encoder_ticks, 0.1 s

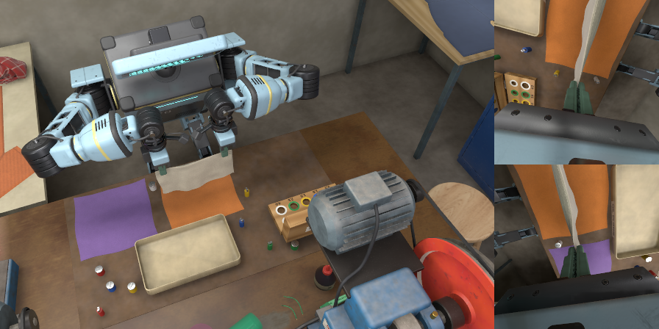R joints 141 32 -80 113 110 -101 -5, 430 -107 184, 0 0 -100, 100 0 0, 3. L joints 144 30 -82 112 110 -99 -5, 433 94 185, 1 1 -100, -100 -1 -1, 2. Torso joints 265. Base. Camera 1295 -149 1239, -58 22 -78, 36 93 -1
3654,2408,1140,3334,3297,893,1986,3,3681,2384,1110,3318,3301,917,1992,2,265,0,0,2048

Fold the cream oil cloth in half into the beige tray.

3655,2406,1140,3333,3297,893,1987,5,3681,2387,1110,3320,3301,917,1991,0,265,1,-24,2048
